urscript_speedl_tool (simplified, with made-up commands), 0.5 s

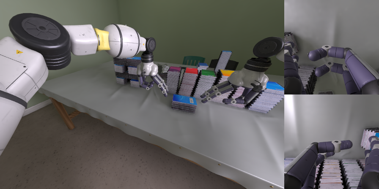R 552 389 485, -5 100 2, -94 -5 35, 76, tips 29 47 181, 29 149 218, -29 149 218, -29 1 221. L 45 396 674, 4 100 -1, -94 5 35, 83, tips 29 -40 152, 29 -149 218, -29 -149 218, -29 -35 156. Camera 474, 0 53 85, 100 0 0

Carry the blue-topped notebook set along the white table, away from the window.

right: speedl(in_tool([-0.001, -0.024, 0.014, 0.00, 0.00, 0.00]), a=5)
right: rq_move(159)
right: set_thumb([0.000, 0.000, -0.017])
right: set_index([0.000, 0.000, 0.000])
right: set_middle([0.000, 0.000, 0.000])
right: set_ring([0.000, 0.029, -0.021])
left: speedl(in_tool([0.000, 0.001, 0.000, 0.00, 0.00, 0.00]), a=5)
left: rq_move(150)
left: set_thumb([0.000, 0.000, 0.000])
left: set_index([0.000, 0.000, 0.000])
left: set_middle([0.000, 0.000, 0.000])
left: set_ring([0.000, 0.000, 0.000])
